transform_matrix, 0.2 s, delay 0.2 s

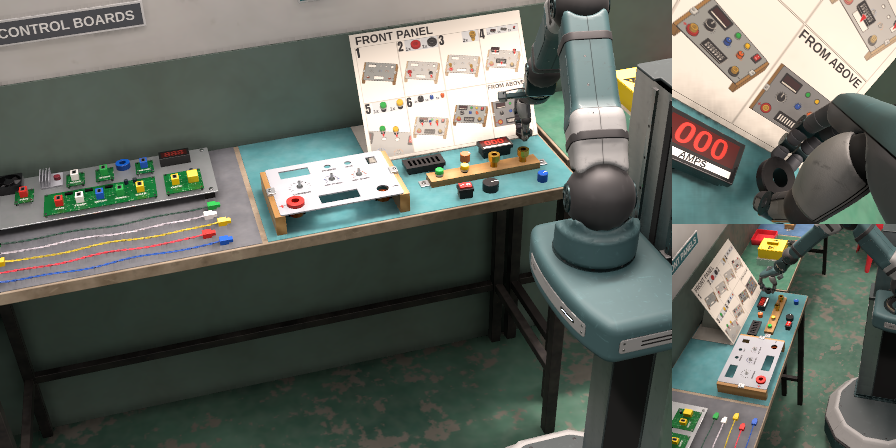R -79 -609 53, 0 0 -100, -25 -97 0, 31, tips 15 24 124, 21 70 125, 4 71 126. Base. Camera 742 1171 1117, -16 -81 -56, -97 24 -6
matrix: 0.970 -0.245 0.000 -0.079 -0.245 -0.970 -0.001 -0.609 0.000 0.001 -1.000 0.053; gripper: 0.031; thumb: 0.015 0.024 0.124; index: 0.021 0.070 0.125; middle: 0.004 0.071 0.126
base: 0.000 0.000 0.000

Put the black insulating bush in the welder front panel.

matrix: 0.995 -0.104 -0.002 0.015 -0.104 -0.995 0.004 -0.577 -0.002 -0.004 -1.000 0.077; gripper: 0.017; thumb: 0.016 0.038 0.121; index: 0.020 0.061 0.123; middle: 0.004 0.065 0.124
